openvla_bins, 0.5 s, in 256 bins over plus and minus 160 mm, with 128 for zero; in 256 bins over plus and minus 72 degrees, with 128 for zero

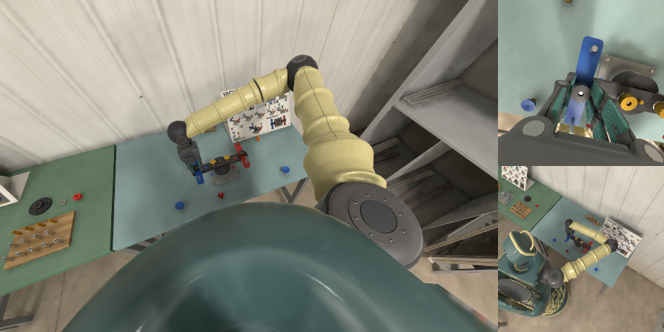R -259 2 812, 0 55 83, 94 -27 19, 29. Base. Head -33 57. Camera 804, 0 -55 -84

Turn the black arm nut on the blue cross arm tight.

128 128 128 128 181 208 1 128 128 128 128 128
